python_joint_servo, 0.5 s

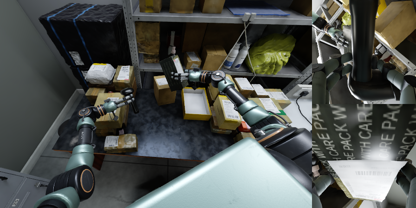R joints 6 51 83 -68 37 37, 637 -433 1092, 85 46 -26, -41 89 22, 84, tips 0 -51 145, 12 51 147, -12 50 147. L joints 34 -12 48 -101 72 34, 620 -110 1037, 17 -98 -6, 74 17 -65, 41, tips 0 30 146, 12 -28 147, -12 -28 147. Torso joints 814. Camera 124 -36 1571, 57 -28 -78, -44 -90 0
right.servo_j([0.107, 0.886, 1.453, -1.191, 0.648, 0.653])
right.gripper.move(0.084)
right.move_thumb(0.000, -0.051, 0.145)
right.move_index(0.012, 0.051, 0.147)
right.move_middle(-0.012, 0.050, 0.147)
left.servo_j([0.599, -0.210, 0.835, -1.765, 1.252, 0.597])
left.gripper.move(0.041)
left.move_thumb(0.000, 0.030, 0.146)
left.move_index(0.012, -0.028, 0.147)
left.move_middle(-0.012, -0.028, 0.147)
torso.move(0.814)

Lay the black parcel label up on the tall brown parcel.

right.servo_j([0.491, 0.727, 1.292, -1.837, 1.118, 0.858])
right.gripper.move(0.069)
right.move_thumb(0.000, -0.034, 0.145)
right.move_index(0.012, 0.035, 0.147)
right.move_middle(-0.012, 0.033, 0.146)
left.servo_j([0.595, -0.210, 0.841, -1.766, 1.253, 0.598])
left.gripper.move(0.025)
left.move_thumb(0.000, 0.025, 0.144)
left.move_index(0.012, -0.025, 0.146)
left.move_middle(-0.012, -0.026, 0.147)
